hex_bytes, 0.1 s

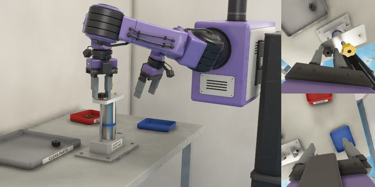R 27 365 1873, -29 94 20, 56 0 83, 94. L -124 313 1549, 0 100 0, 88 0 48, 36. Base. Camera 1348, 1 19 98, 100 -3 0

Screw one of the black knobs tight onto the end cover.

8008008008008008000037FE8057F480180152A9D6800800800
